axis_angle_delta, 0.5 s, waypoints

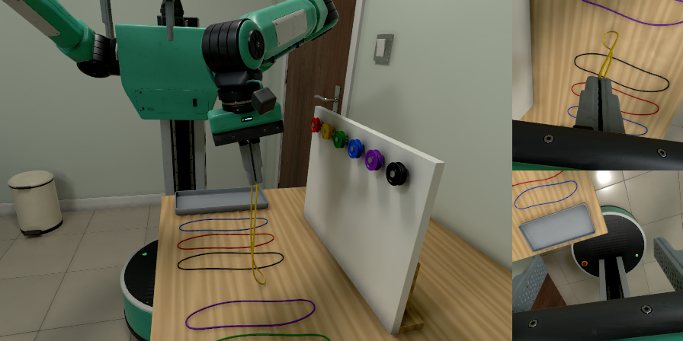R 502 -4 1249, 0 0 -100, 0 -100 0, 110. L 739 221 1029, -2 19 -98, 11 -98 -19, 1. Camera 1243 168 1241, -92 10 -37, 9 99 4

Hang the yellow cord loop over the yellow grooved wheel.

right position: 0.0 0.0 0.0; rotation: 0.04 -0.99 -0.09 0.1
left position: -8.8 8.9 7.7; rotation: 0.98 0.11 0.14 7.0; gripper: 0.0
